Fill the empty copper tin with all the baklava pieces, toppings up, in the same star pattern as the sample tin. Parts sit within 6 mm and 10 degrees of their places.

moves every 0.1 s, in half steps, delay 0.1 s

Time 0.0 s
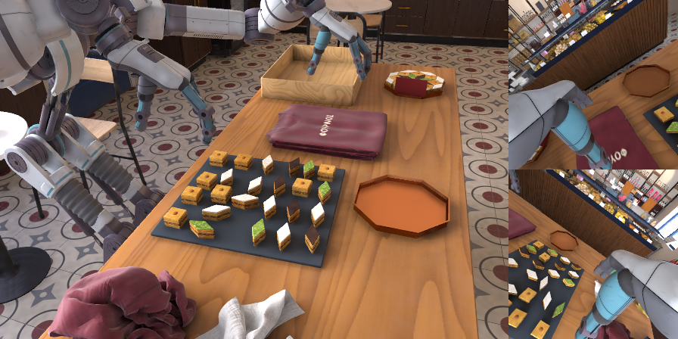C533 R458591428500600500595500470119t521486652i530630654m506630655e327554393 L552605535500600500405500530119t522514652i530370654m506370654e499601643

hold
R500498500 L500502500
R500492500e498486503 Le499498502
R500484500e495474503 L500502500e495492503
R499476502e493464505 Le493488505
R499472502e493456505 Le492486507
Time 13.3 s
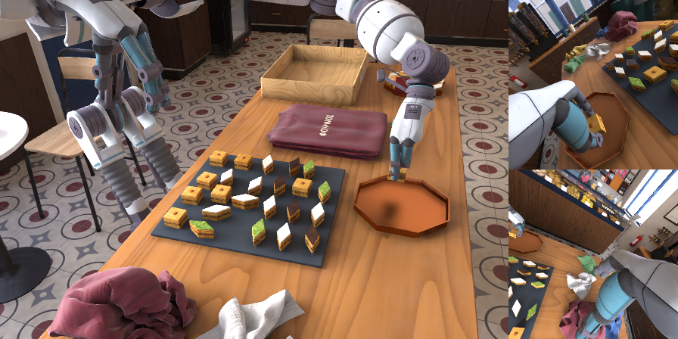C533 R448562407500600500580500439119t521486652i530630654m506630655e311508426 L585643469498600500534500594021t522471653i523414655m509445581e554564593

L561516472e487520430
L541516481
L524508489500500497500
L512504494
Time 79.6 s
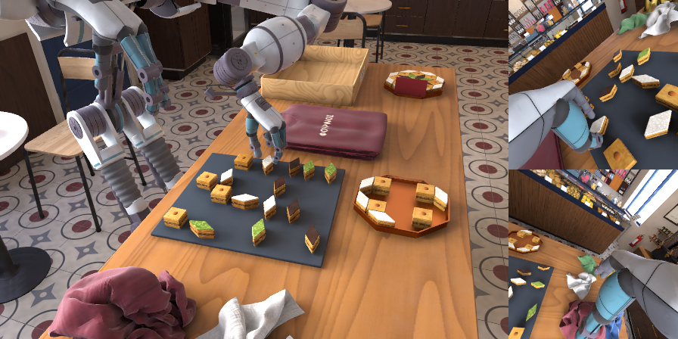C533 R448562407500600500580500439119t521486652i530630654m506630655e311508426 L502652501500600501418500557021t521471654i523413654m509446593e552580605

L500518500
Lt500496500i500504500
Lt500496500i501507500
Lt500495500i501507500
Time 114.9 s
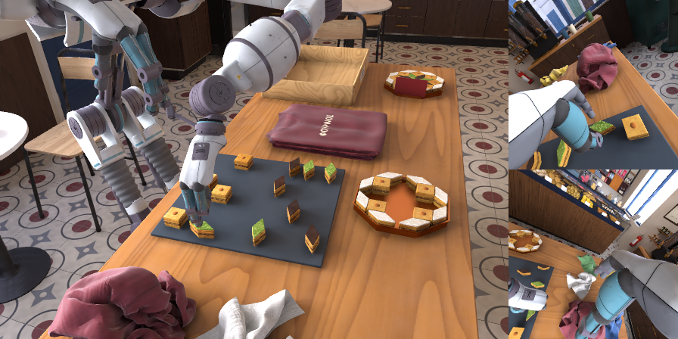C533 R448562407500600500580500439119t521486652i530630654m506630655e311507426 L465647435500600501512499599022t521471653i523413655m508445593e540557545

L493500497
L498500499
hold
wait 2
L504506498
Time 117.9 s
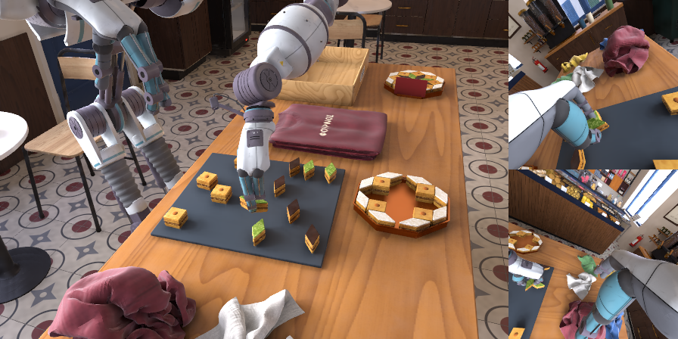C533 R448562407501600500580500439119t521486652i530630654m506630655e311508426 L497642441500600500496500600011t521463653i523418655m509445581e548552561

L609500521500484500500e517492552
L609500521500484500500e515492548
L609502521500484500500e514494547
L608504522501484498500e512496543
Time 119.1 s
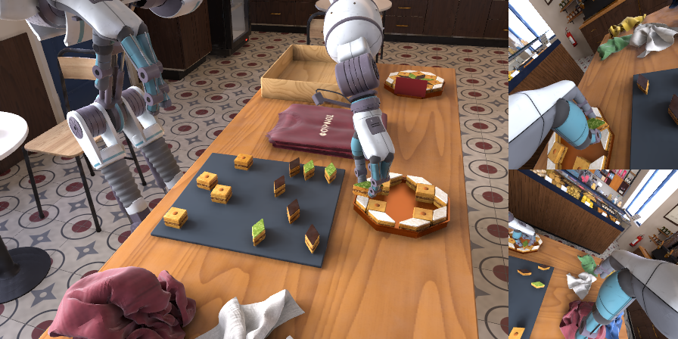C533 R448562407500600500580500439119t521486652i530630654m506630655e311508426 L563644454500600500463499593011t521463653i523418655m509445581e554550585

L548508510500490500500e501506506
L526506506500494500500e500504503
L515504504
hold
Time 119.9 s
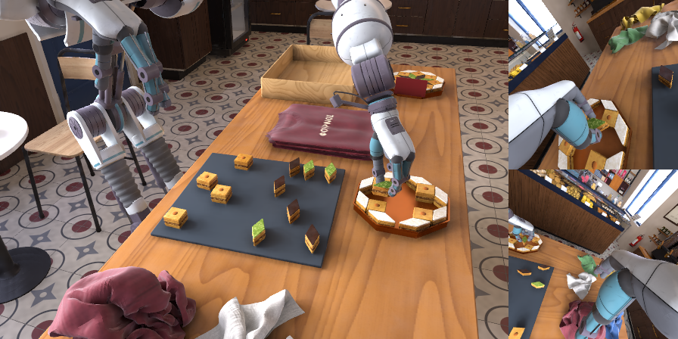C533 R448562407500600500580500439119t521486652i530630654m506630655e311508426 L573646456500600500458500591011t522463653i523418655m509445581e554551586

L502508501500498500500
L502516501
L502526501
L500528500
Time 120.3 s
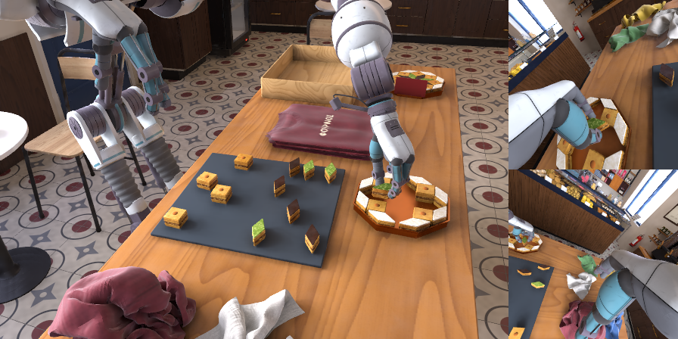C533 R448562407500600500580500439119t521486652i530630654m506630655e311508426 L573648456500600500457500590011t522463653i523418655m509445581e554552586

L500532500
L500532500t500495499i500505499
L500526500t500498500i500502500e498510493
L500518500t500501500i500499500
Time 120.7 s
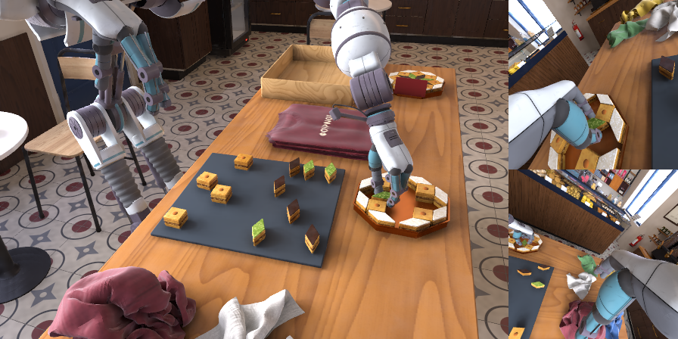C533 R448562407500600500580500439119t521486652i530630654m506630655e311508426 L573654456500600500457500590011t522463653i523418655m509445581e554556585

L500510500
Lt500501500i500499500
Lt500501500i500499500
Lt501503500i500497500
hold
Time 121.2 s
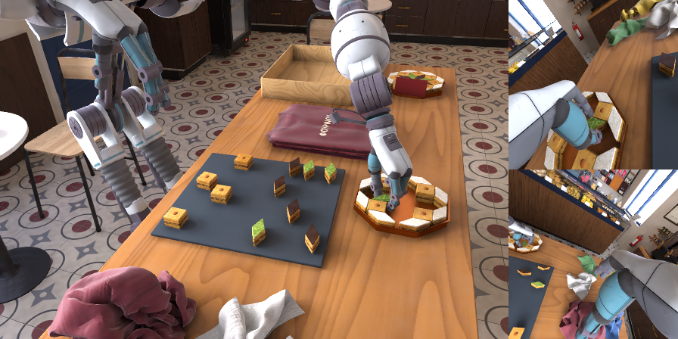C533 R448562407500600500580500439119t521486652i530630654m506630655e311507426 L573656456500600500457500590014t522465654i523416655m509445581e554557584

Lt500504500m500501503
L500498500i499500500m500501507
L500494500t499502500i500501500m500501509
L500480500m500500508
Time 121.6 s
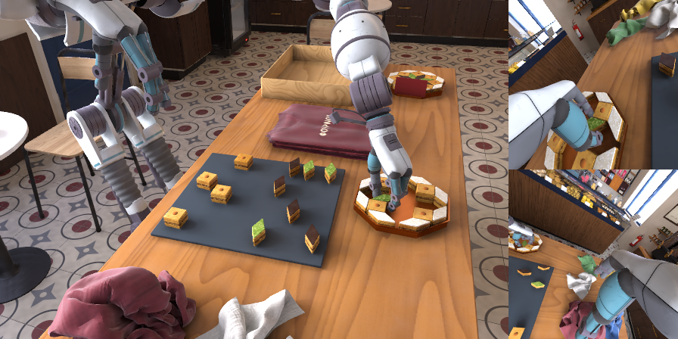C533 R448562407500600500580500439119t521486652i530630654m506630655e311507426 L573656456500600500457500590018t522469654i522414655m509446585e554557584

L500460500m500500505
L491454495500494500500t499502500i499499500
L475464490499486502500m500500502e501478493
L453480485500476500500
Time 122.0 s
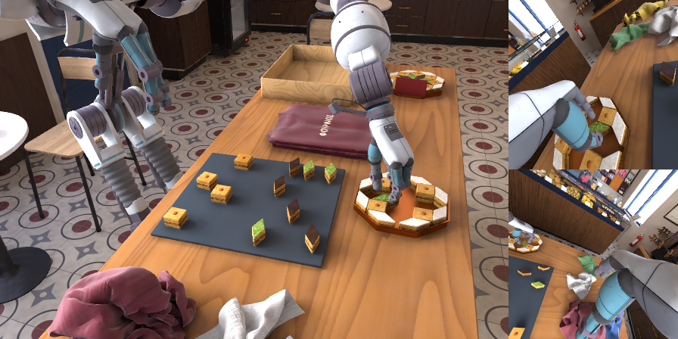C533 R448562407500600500580500439119t521486652i530630654m506630655e311507426 L573649456500600500456500590018t522469654i523414655m509446591e554554586

L438482478500468500500i500499500
L426482471500464500500
L417486469500462500500e489502450
L414492470500462500500e485502439
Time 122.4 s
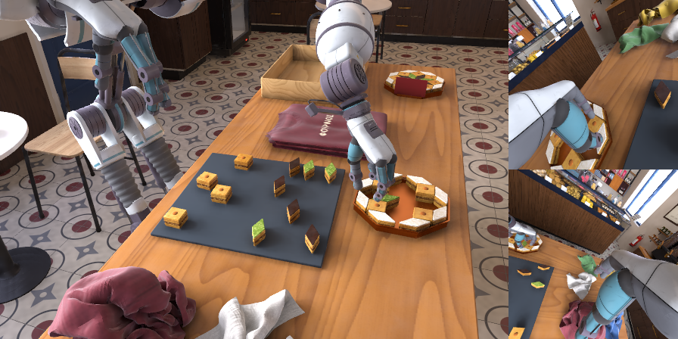C533 R448562407500600500580500439119t521486652i530630654m506630655e311508426 L559645451499600500436500577021t521471654i522413655m509446593e554553581

L413494468498464499500e481506434
L413496471500464500500e478510428
L413498471500462500500e474512423
L413498471500462500500e469512417
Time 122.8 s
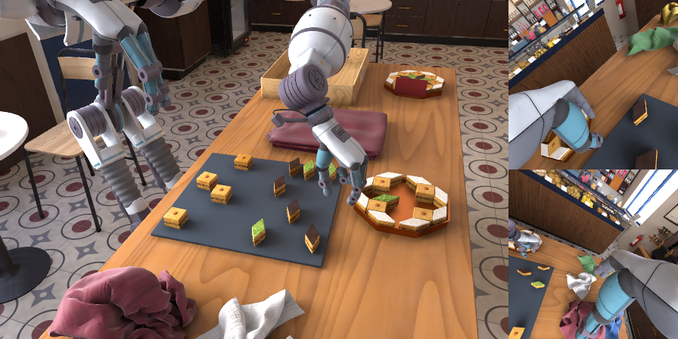C533 R448562407500600500580500439119t521486652i530630654m506630655e311507426 L542644445499600499418500558021t521471654i522413655m509446593e550555569

L411498470501462498500e463514414
L413496471503462500500e459514413
L413498471502462501500e455518413
L413504471502464501500e451522414
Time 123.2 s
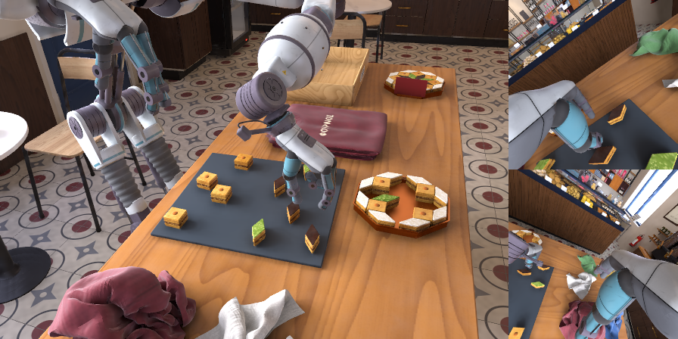C533 R448562407500600500580500439119t521486652i530630654m506630655e311507426 L524644439500600499406500533021t521471654i522413655m509446593e543557552

L413504468500464500500e445524415
L416506471502462501500e441526417
L420512475502462501500e439532423
L435512479503466500500e444530435
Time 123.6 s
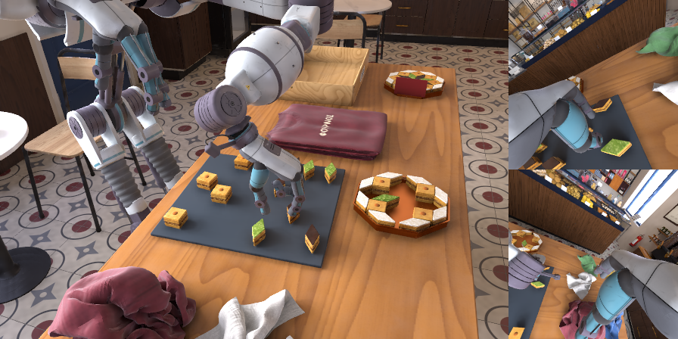C533 R448562407500600500580500439119t521486652i530630654m506630655e311507426 L507645433499600499400499507021t521471654i522413655m509446593e533562536

L453510485501474498500e456522452
L471510492500482500500
L485504493500490500500
hold
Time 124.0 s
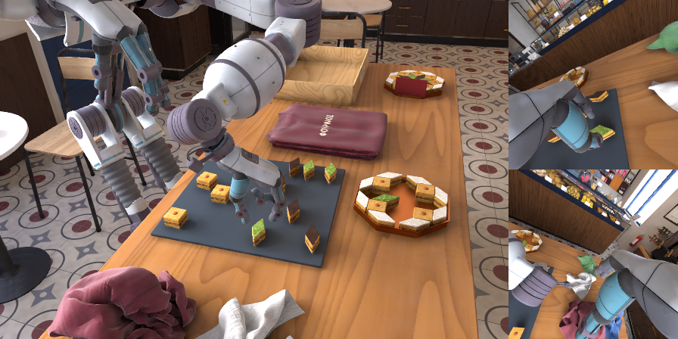C533 R448562407500600500580500439119t521486652i530630654m506630655e311507426 L498647430500600499400500490021t521471654i522413655m509446593e524567526

L497502500
hold
hold
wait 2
L498514499
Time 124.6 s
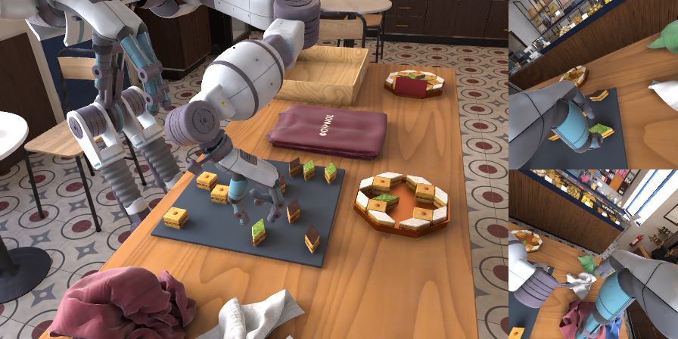C533 R448562407500600500580500439119t521486652i530630654m506630655e311507426 L498647430500600500401500490021t521471654i522413655m509446593e523568525

L497528500
L497536500e493532499
L500532500500498500500t500497500i500503500e493532502
L500524500t500494500i500506500e494524501
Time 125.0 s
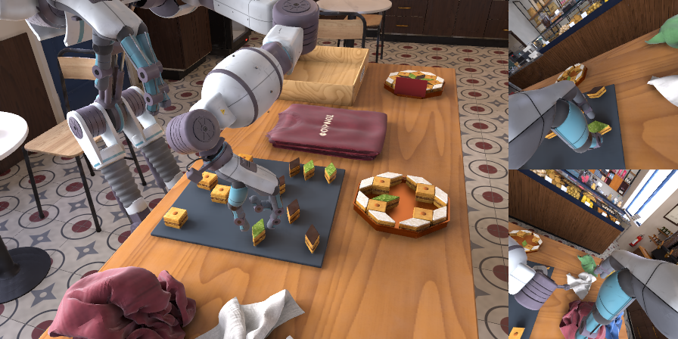C533 R448562407500600500580500439119t521486652i530630654m506630655e311508426 L497652430500600500401500490021t521471654i522413655m509446593e522571525

L500514500500500500500t500494500i500506500
Lt500494500i501507500
Lt500495500i501507500
Lt500498499i500503499
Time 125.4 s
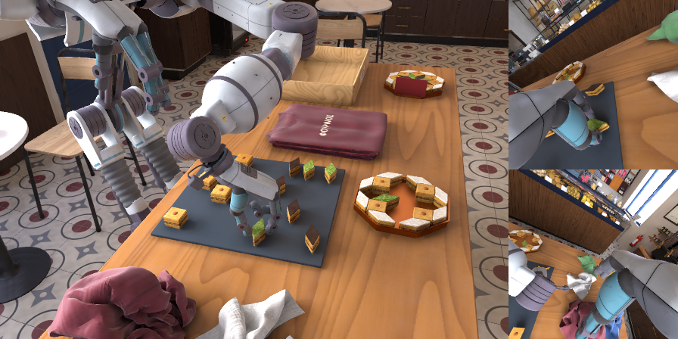C533 R448562407500600500580500439119t521486652i530630654m506630655e311508426 L497655430500600500401500489012t521465654i523418655m509446593e522575525

L500498500t501495498i501506498m500500498
L500486500t501494498i501506498m500501496
L500470500t501492498i501507498
L500452500m500500496
